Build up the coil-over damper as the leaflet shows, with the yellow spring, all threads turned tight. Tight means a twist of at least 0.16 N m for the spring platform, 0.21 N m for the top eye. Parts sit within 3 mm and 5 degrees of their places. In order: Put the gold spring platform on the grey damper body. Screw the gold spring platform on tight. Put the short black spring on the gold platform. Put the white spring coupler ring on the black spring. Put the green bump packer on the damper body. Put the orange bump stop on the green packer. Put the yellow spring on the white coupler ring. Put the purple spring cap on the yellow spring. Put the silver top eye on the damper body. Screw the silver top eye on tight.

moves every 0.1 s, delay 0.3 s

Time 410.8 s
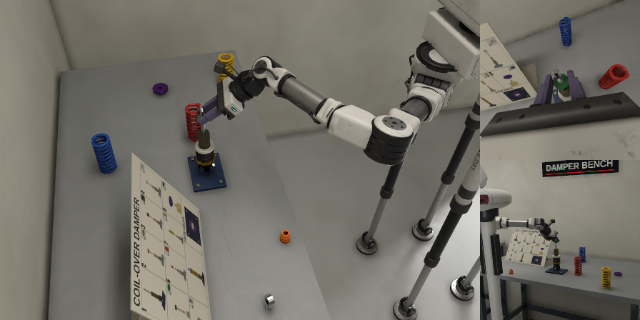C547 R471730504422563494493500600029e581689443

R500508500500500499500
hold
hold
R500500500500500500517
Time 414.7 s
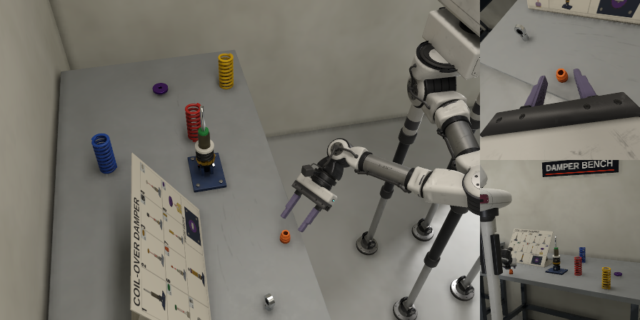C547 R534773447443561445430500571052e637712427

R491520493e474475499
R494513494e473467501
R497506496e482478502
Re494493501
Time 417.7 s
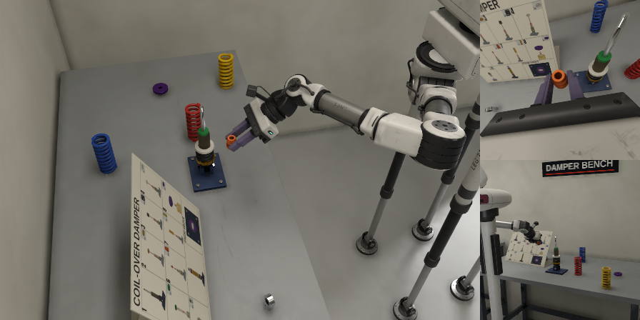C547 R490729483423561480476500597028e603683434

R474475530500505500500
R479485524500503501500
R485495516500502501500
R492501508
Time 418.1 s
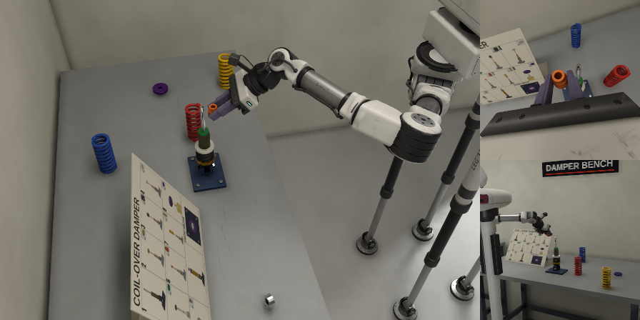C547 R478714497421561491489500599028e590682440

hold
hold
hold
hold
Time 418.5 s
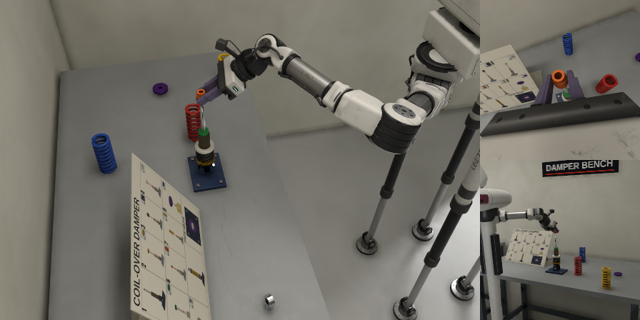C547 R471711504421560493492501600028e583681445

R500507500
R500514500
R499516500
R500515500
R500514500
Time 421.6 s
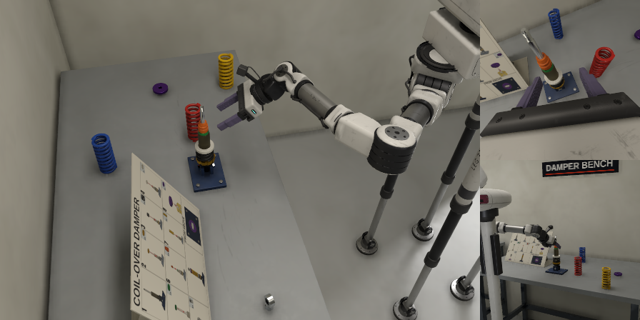C547 R485737515420559497497500600074e582693441

R512512555501511500500e473506524
R512512555501511501500e474508524
R512512555500511501500e474509525
R512511555500511501500e474511528
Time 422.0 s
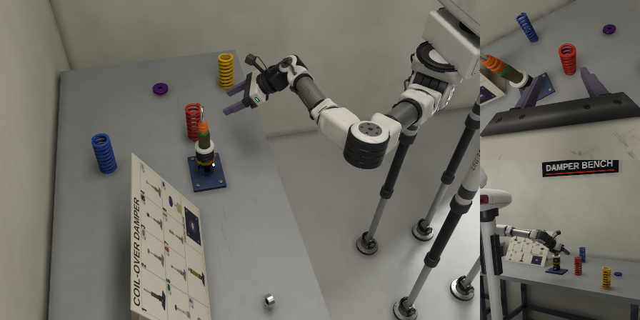C547 R489742539420559509512500599077e570698449

R511512554501511501500e476511529
R511513554501511501500e477511532
R511514555500511501500e477512535
R509515555500511501500e479514536
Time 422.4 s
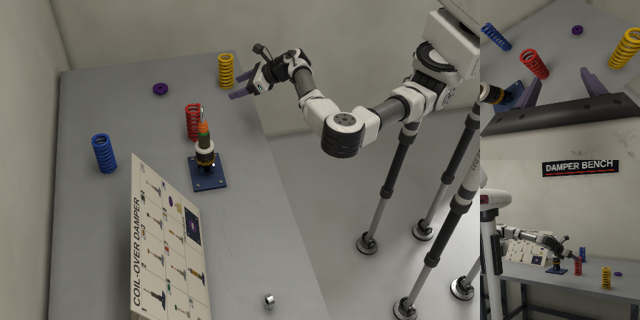C547 R494747563421557523528500596077e558702461

R507517553501511501500e482516533
R505520549501511501500e485515531
R502518539501510501500
R498518525500507501500
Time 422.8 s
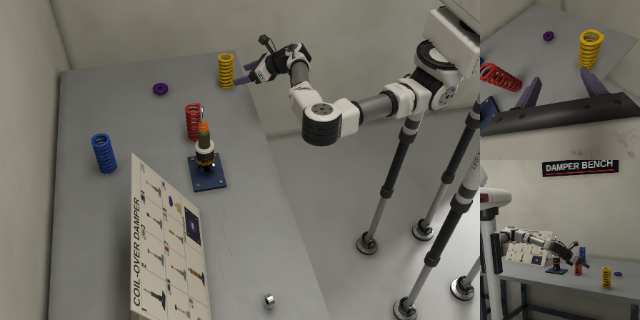C547 R499753586425556535543500590077e548707476

R496511512501504501500
hold
hold
hold
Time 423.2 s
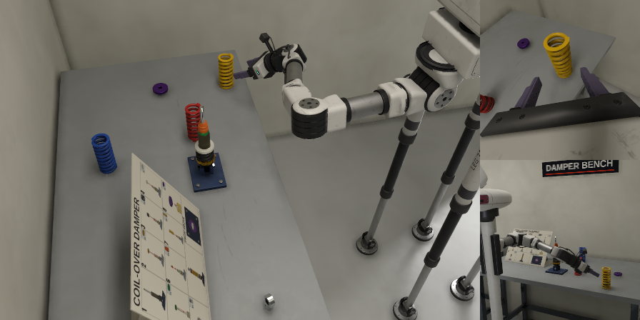C547 R500761603430555546555500584077e543713487

hold
R492503505
R483507511
R474511518e494504521
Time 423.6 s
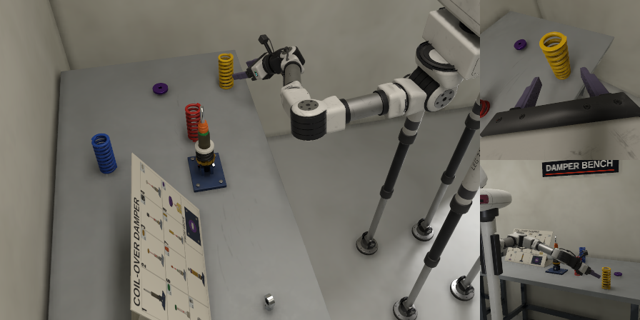C547 R499763604430554547556500583077e543714487

R469512521500500499491
R474510518
R483507511
R492503505
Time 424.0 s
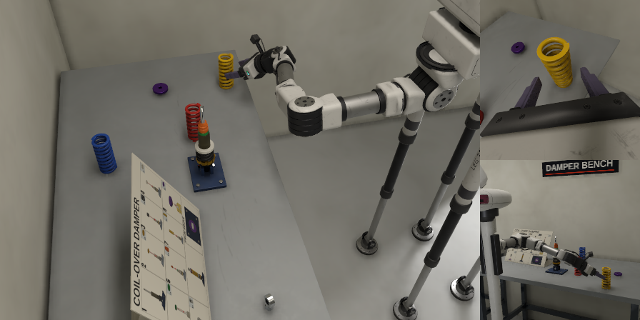C547 R491766610431555547556500583077e542716492

R497501502
hold
R500500500500500500474
hold
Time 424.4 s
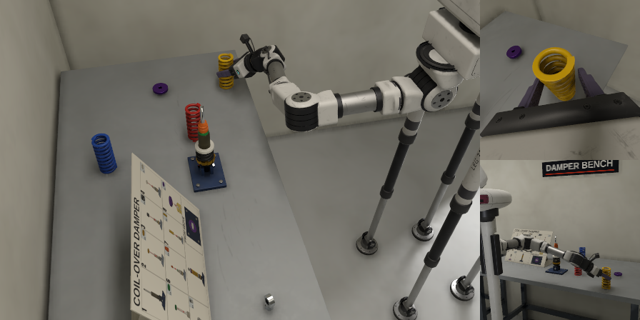C547 R485769614431555547556500583068e540717499

hold
hold
hold
hold
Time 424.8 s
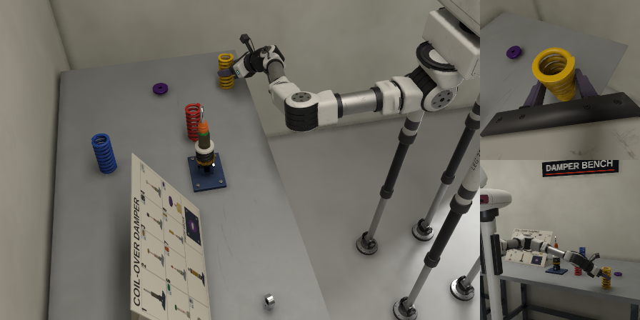C547 R484769614431555547556500583054e540718499

R500490499
R500479496500499500500e500483495
R498466486500497501500
R497460473500495501500
R495461462500494501500
R494464456500493500500e511475468
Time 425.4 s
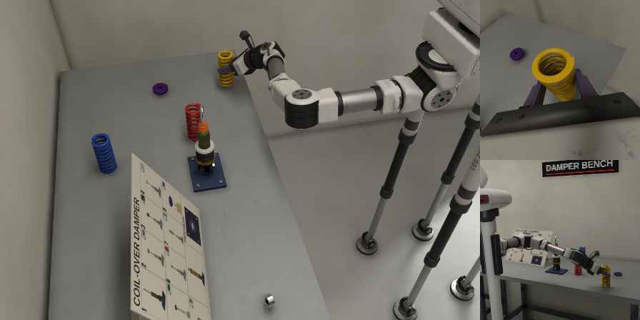C547 R484764613431555546555500583054e540715498

R494466454500492500500e513476468
R494466453501491501500e515476469
R494467453501491501500
R494467453500492500500
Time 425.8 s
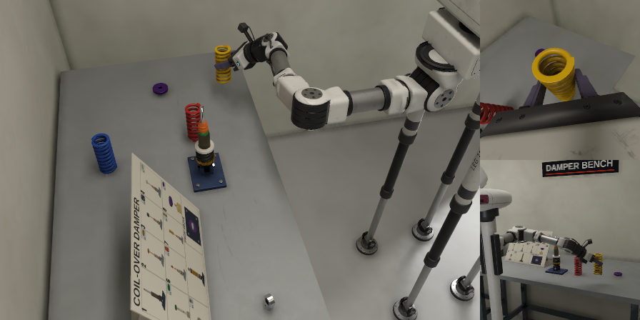C547 R482748596427556539547500588054e544704487

R494467453500492500500
R494466452500492501500e522479473
R493466452500492501500e523479474
R494466453500491501500e523480477
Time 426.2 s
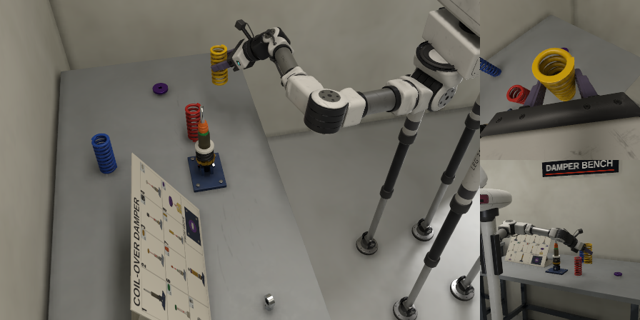C547 R480735576422556530536500593054e551695474

R494466453500491500500e524481478
R494467453500492500500e525483479
R493466453500492501500e524485481
R494466453500491501500e522489483
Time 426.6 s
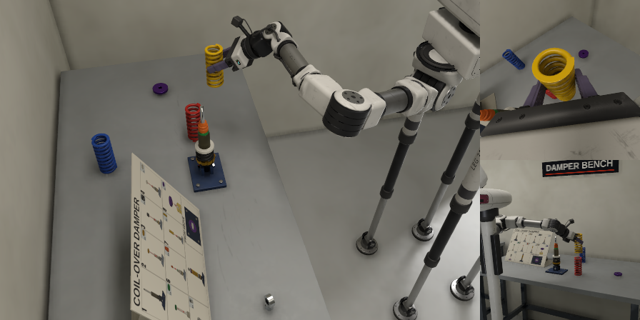C547 R477721556419555520524500597054e560686463

R495467453500491501500e517502483
R495467453500492500500e516504484
R494468453500492500500e517497487
R495469453500491501500e518491490
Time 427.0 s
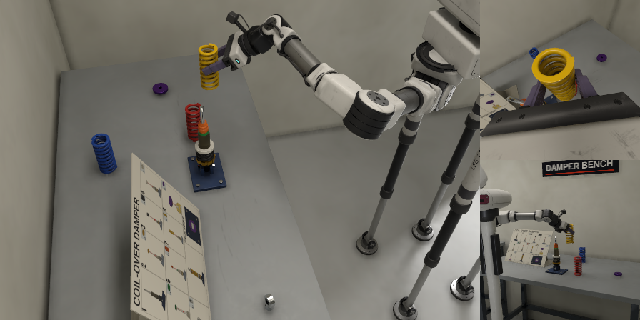C547 R474708536417556510512500599054e570680454

R497480457500491501500e516493491
R498492462500492501500e514498491
R498502470500495500500e511503491
R498506479500497500500e508504493
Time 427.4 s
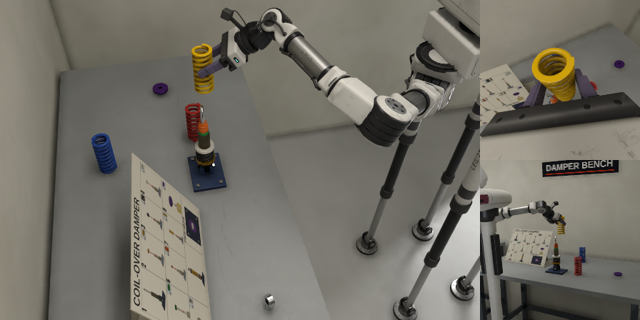C547 R472695516417556499499500600054e578680449

R499503490e504503496
R501500497
R501498500
hold
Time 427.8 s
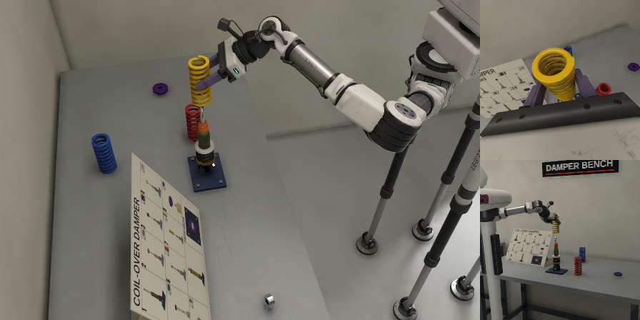C547 R471696504417556493492500600054e582680445

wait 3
R501498500
R501498500500500501500
hold
hold
R501506501
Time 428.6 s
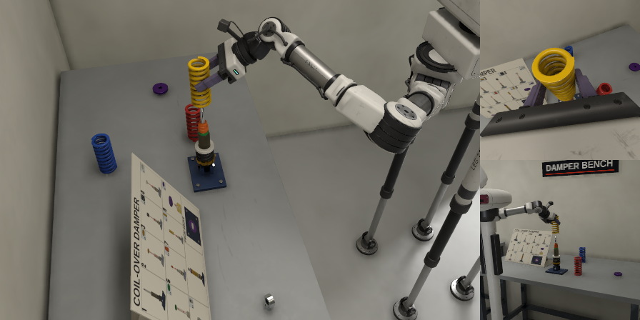C547 R471696504417556493492500600054e583681445

R501516501
R500529500499499500500
R500537500
R501537500500500500500
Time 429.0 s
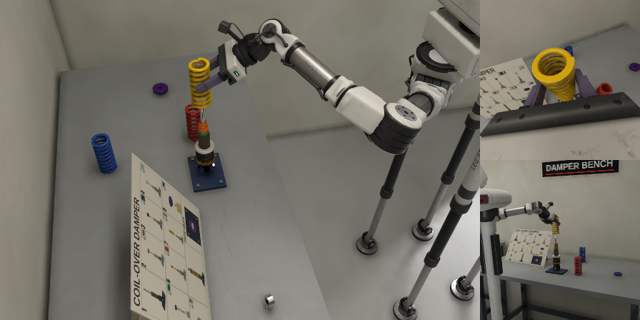C547 R471698504417555493492500600054e583681444

R501533500
R501528500
R501526501
R501525500e499512498
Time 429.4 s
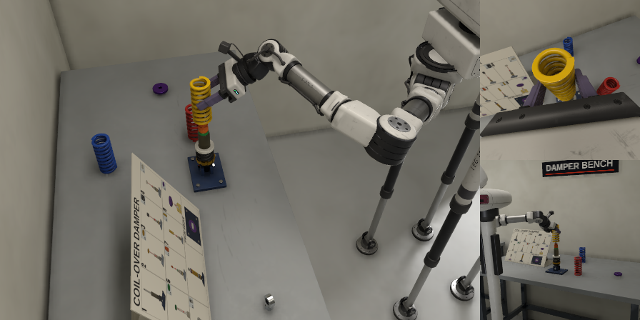C547 R471714504417555493491501600054e582688443

R501526500e499513498
R501528500e499515498
R501529500e498517499
R501522500e499513499
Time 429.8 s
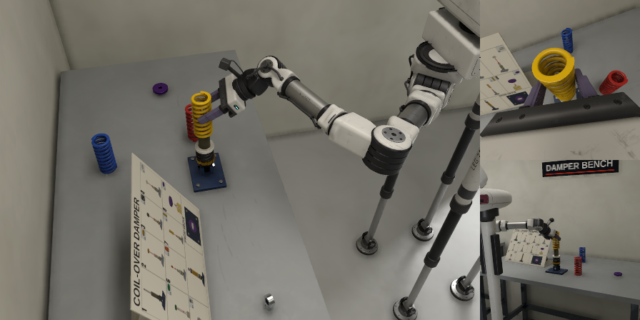C547 R471726504417555493492501600054e581695441

R501513501e499507500
R501505500
hold
hold
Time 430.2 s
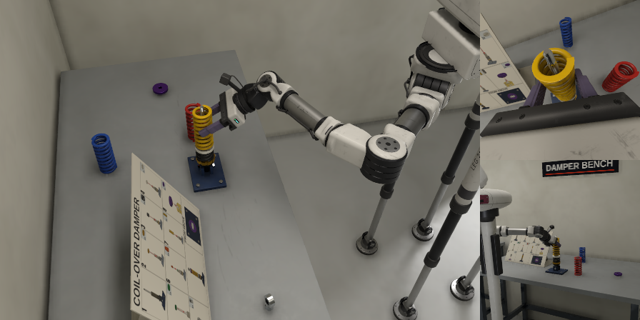C547 R471737504417555493492501600054e580701441

R500501500500500500516
hold
hold
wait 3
R505497500
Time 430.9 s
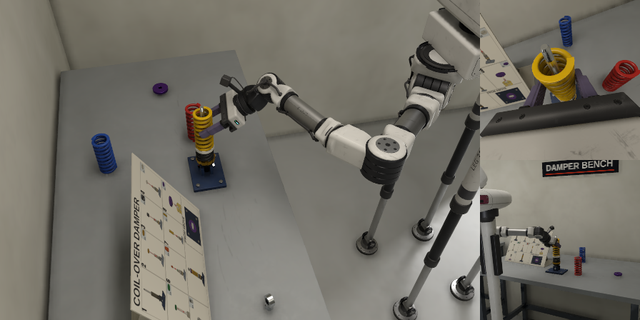C547 R471738505417555493492500600054e580702441

R513493501
R523490505
R533488512500501500500
R534492523500502500508e505492498
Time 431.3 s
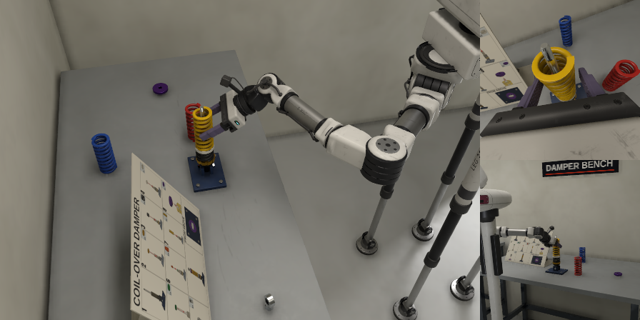C547 R472738504417555493492500600070e581702440

R526501537500503500500e489495507
R512509546500503500510e472501518
R496512550500503500500e462505525
R484511549500503500500e458506532
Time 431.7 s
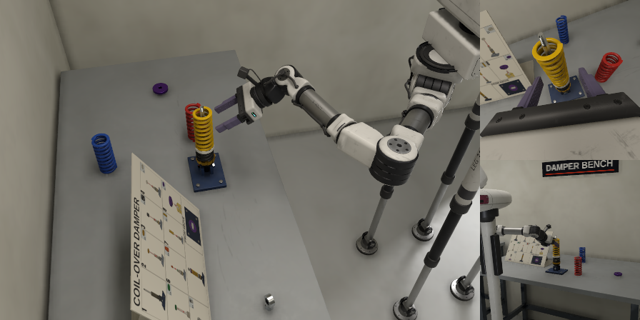C547 R484733510417555494493500600070e585699438

R477511547500504500500e461507533
R473512545500505501500e465508534
R471513544500506501500
R471515543500506501500
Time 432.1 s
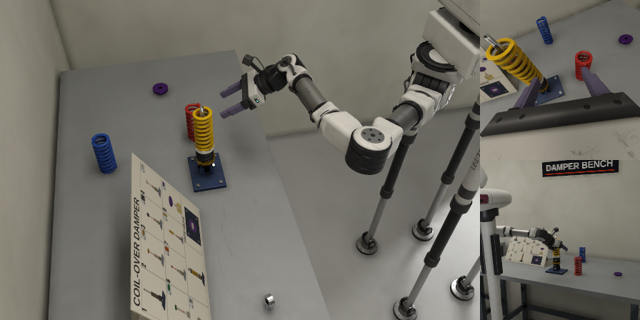C547 R484738530416555498498500600080e570701448

R470515542500507501500
R470516542500508501500e478510533
R470516542501508501500e480511533
R470516542501508502500e481512534
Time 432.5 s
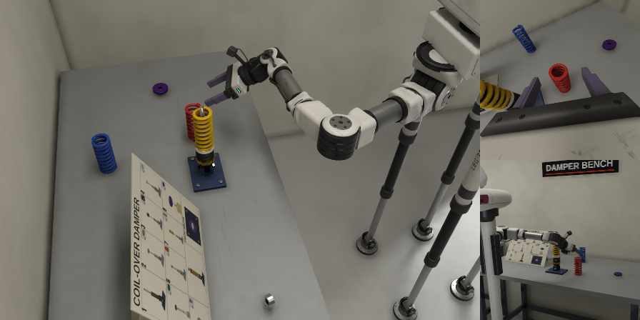C547 R472743549416554504505501600080e556705463

R470517542501508502500
R470518541500508501500
R470518540500508501500
R470519540501509501500
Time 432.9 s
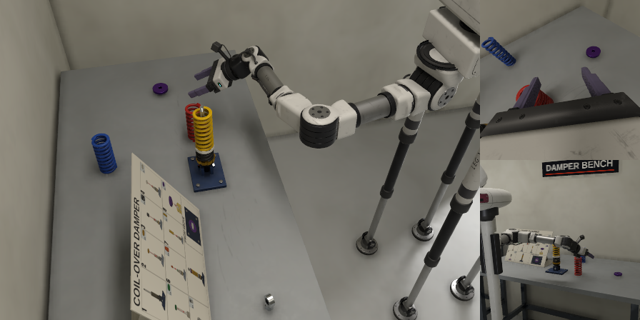C547 R459750568416553514517500599080e547710478

R469520539501509501500e490512542
R469521536500508502500e492510544
R471523533501507502500e495513544
R476522525501506501500
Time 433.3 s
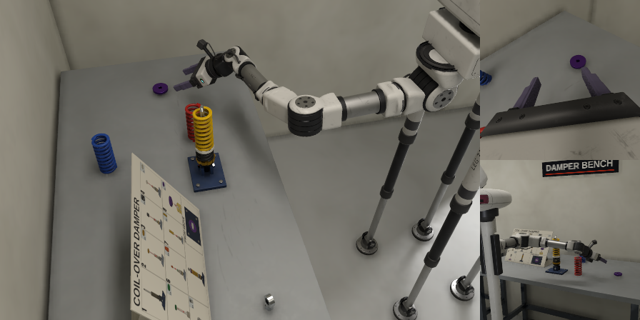C547 R447759586418552524528500596080e541716494

R483518515500504501500
R490511506500502501500
R496504501
hold
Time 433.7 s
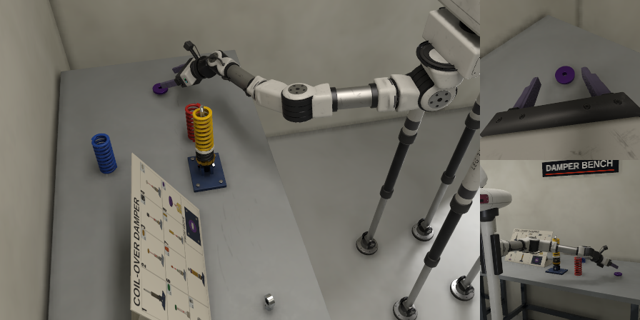C547 R435768600420551532538500593080e539721513

hold
hold
hold
hold
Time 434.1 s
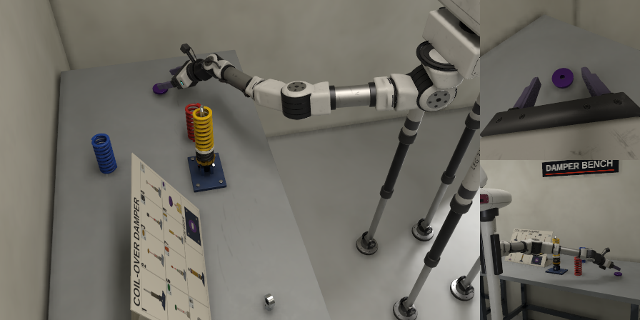C547 R432771602420550534539501592080e539723517

R499501500
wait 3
R496506501
R492512503500500500497
R488520506
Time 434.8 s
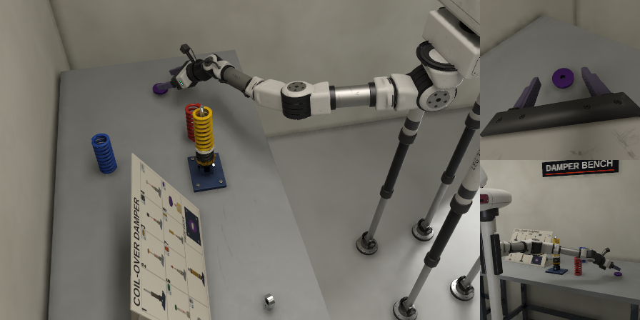C547 R432771602420550534539500592080e539723517

R486522508
R488520507
R491514504500500500493
R496507501
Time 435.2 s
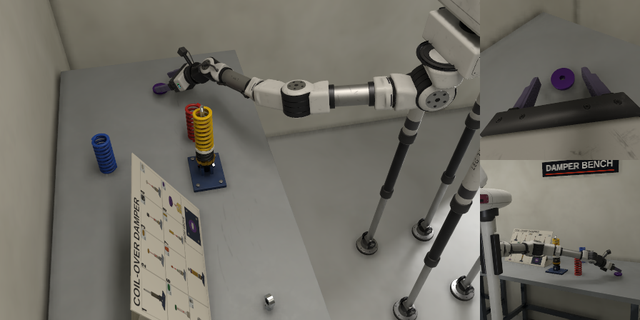C547 R429776603421550534539500592080e540726523

R499502500
hold
R500500500500500500474
hold
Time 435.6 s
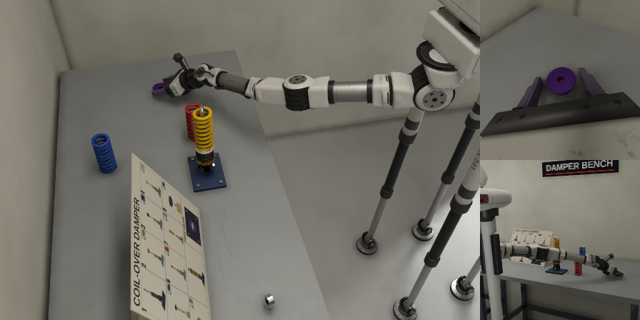C547 R425783605421550534540500592070e542729533

hold
hold
hold
hold
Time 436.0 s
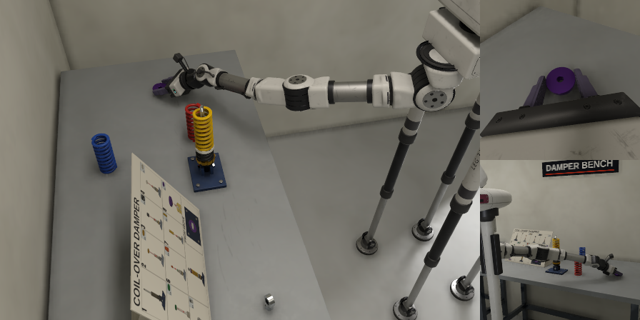C547 R425783605421550534540500592054e542729533

R500490499
R501479497
R506469488500498500500
R511464476500497500500
R515463466500496500500e495476445
R518466460500495500500e499477445
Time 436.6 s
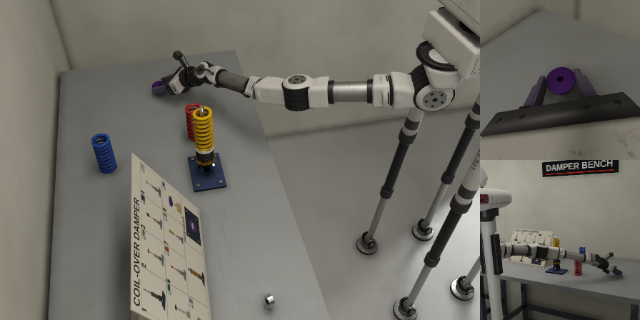C547 R425778604421550534540500592054e541727530

R520469458500494500500e503480448
R519470458500494500500e506481453
R519470458500494499500e509480456
R519469458500494499500
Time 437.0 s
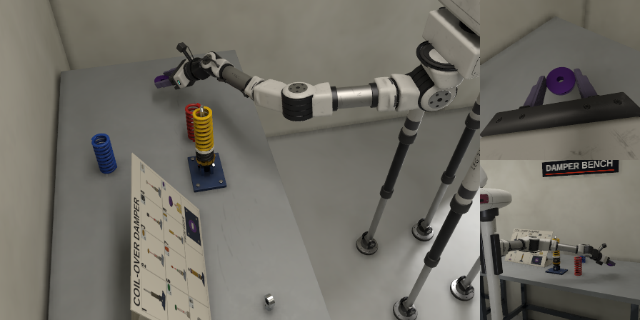C547 R431763591418550529534501594054e539718508

R520469458500494500500
R519469458500494500500e516478462
R519469458500494500500
R519469458500494499500
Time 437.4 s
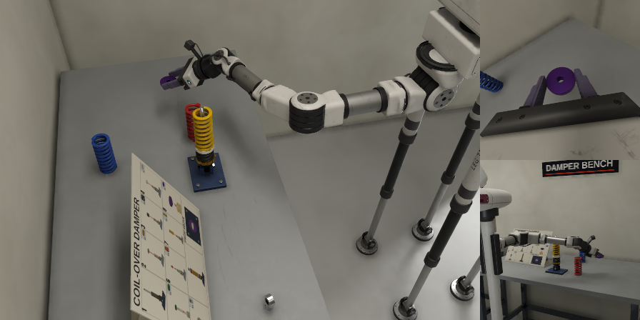C547 R440750573416550522525501597054e543710488

R519468458500494499500
R519469458500495500500e523477469
R519469458500494500500
R520469458500494500500
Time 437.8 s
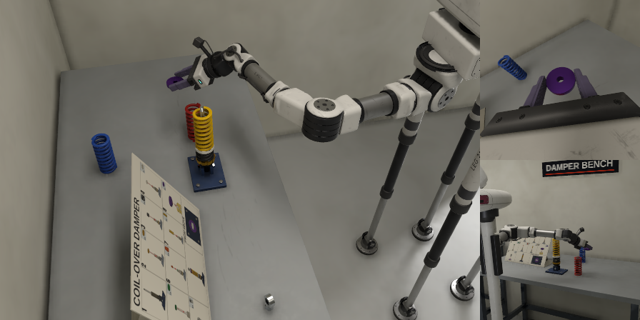C547 R448737555415550514517500599054e550701472

R520469457500494500500
R519469457500494500500e530479475
R519469457500494499500
R520471457500494499500
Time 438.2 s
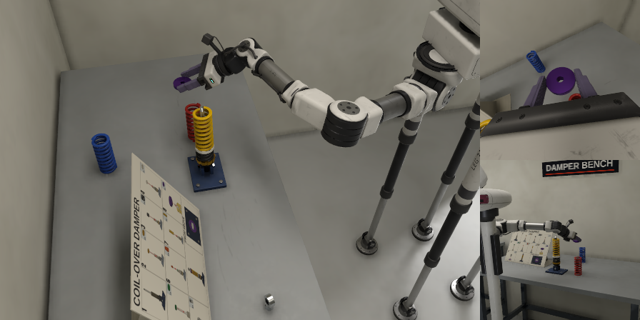C547 R457724537414550507508501600054e561692460

R520479458500494500500
R519489460500494500500
R514498469500495500500
R509504479500497500500e515501490
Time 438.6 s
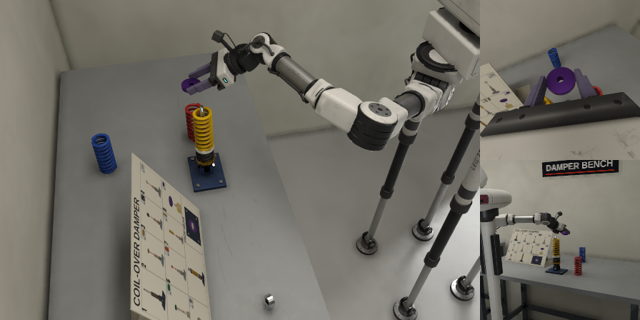C547 R465711518414551499500500600054e574684449

R504505490e508500495
hold
hold
hold
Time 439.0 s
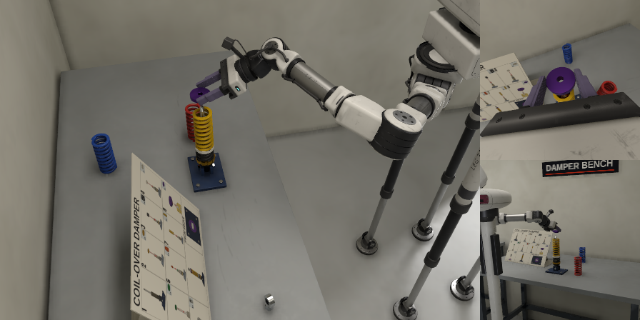C547 R471709505414551494493500600054e584684443

R500507500
R500514500
R500516501
R500515500
